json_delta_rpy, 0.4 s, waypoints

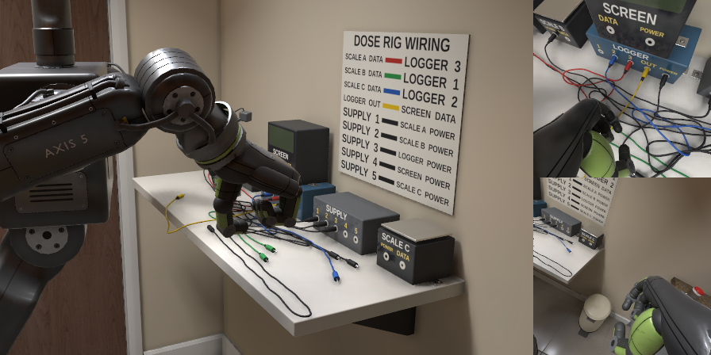R 279 -420 262, 0 23 -97, 96 26 6, 10, tips 18 29 106, 17 65 108, 6 43 74, -10 40 66, -21 39 60. L 384 359 75, 11 -53 -84, -38 -80 46, 9, tips 17 -30 106, 18 -65 107, 6 -44 74, -10 -40 66, -21 -39 59. Base. Camera 146 -1071 504, 21 94 -25, 98 -22 1

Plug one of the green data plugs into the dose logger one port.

{"right": {"position": {"x": 0.3, "y": 0.7, "z": -0.5}, "rotation": {"roll": 0.1, "pitch": 0.0, "yaw": 0.0}, "grip": 0.11, "thumb": {"thumb_x": -0.9, "thumb_y": -0.6, "thumb_z": 0.0}, "index": {"index_x": 0.2, "index_y": -0.1, "index_z": -0.8}, "middle": {"middle_x": 0.2, "middle_y": 0.0, "middle_z": 0.0}, "ring": {"ring_x": -0.1, "ring_y": 0.9, "ring_z": 0.1}, "little": {"little_x": 0.5, "little_y": 0.2, "little_z": -0.2}}, "left": {"position": {"x": 15.3, "y": -116.0, "z": 0.0}, "rotation": {"roll": 17.9, "pitch": -7.9, "yaw": -35.2}, "grip": 0.11, "thumb": {"thumb_x": 0.2, "thumb_y": 0.8, "thumb_z": 0.4}, "index": {"index_x": 0.0, "index_y": 0.1, "index_z": -0.1}, "middle": {"middle_x": 0.5, "middle_y": -0.1, "middle_z": 0.2}, "little": {"little_x": 0.3, "little_y": 0.0, "little_z": 0.2}}}
